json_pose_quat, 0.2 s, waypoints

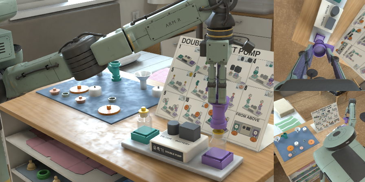R 537 -565 224, 0 0 -100, 89 45 0, 41. Base. Camera -326 -1173 634, 64 68 -35, 71 -70 -5
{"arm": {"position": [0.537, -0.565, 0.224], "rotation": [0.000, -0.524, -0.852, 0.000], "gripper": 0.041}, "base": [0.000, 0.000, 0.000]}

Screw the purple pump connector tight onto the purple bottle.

{"arm": {"position": [0.537, -0.564, 0.212], "rotation": [-0.001, -0.524, -0.852, 0.001], "gripper": 0.031}}
